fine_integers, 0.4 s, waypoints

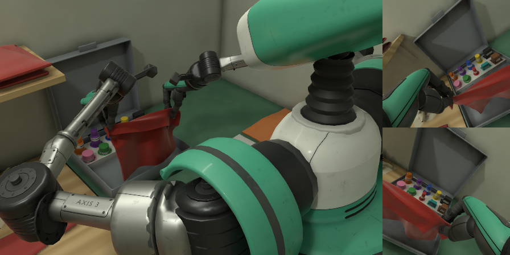R 597 -124 175, 8 15 -99, 100 3 9, 1, tips 16 35 126, 24 49 125, 6 52 127, -10 43 56, -22 42 51. L 591 87 228, 8 -4 -100, -100 -2 -8, 0, tips 15 -38 125, 23 -51 126, 6 -49 126, -10 -42 56, -22 -42 51. Base. Camera -194 457 789, 63 -53 -56, -64 -77 0
59688,-12353,17500,-21428,-22185,-2554,58,1561,3489,12565,2443,4887,12527,613,5209,12664,-1004,4306,5587,-2186,4189,5082,59102,8686,22813,-22194,21730,-1306,0,1501,-3806,12480,2336,-5051,12579,590,-4871,12580,-978,-4246,5587,-2180,-4151,5109,0,0,0

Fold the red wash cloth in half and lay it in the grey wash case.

60268,-10509,16045,-21281,-22046,-2833,0,2007,7393,10681,1782,3141,11702,453,3396,11567,-1019,4333,5572,-2150,4188,5078,60487,10606,20634,-21958,21286,-569,0,1929,-7379,10638,1839,-3291,11691,426,-3170,11507,-987,-4265,5555,-2116,-4087,5181,5,-1,0
